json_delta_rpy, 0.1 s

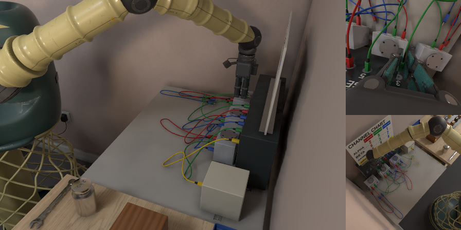R 931 -221 161, 0 0 -100, 60 80 1, 13. Base. Camera 401 -1113 709, 21 81 -55, 97 -26 0

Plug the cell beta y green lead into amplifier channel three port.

{"arm": {"position": {"x": 2.6, "y": -0.4, "z": 0.1}, "grip": 0.00}}
